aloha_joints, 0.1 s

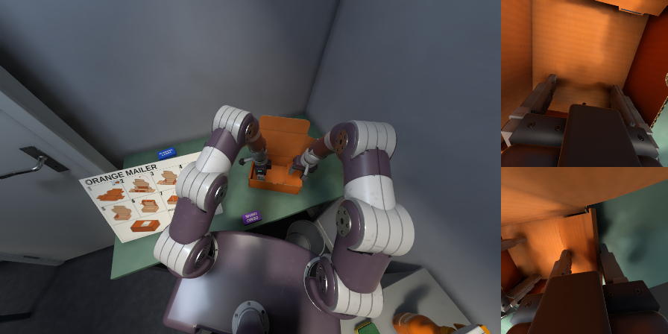R joints -5 33 26 89 23 25 -18, 504 -115 834, 14 17 -97, 5 -98 -17, 50. L joints -15 48 10 93 23 27 -94, 480 39 797, 1 -19 -98, -100 -3 0, 94. Torso joints 654. Base. Head 12 54. Camera 11 15 1520, 57 12 -81, 20 -98 0
[-0.253, 0.844, 0.171, 1.626, 0.402, 0.479, -1.645, 1.00, -0.085, 0.576, 0.454, 1.551, 0.393, 0.429, -0.306, 0.53, 0.654, 0.000, 0.000, 0.000, 0.202, 0.949]

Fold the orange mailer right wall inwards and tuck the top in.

[-0.254, 0.859, 0.184, 1.621, 0.430, 0.455, -1.682, 1.00, -0.157, 0.607, 0.428, 1.598, -0.032, 0.279, 0.152, 0.44, 0.653, 0.000, 0.000, 0.000, 0.201, 0.949]
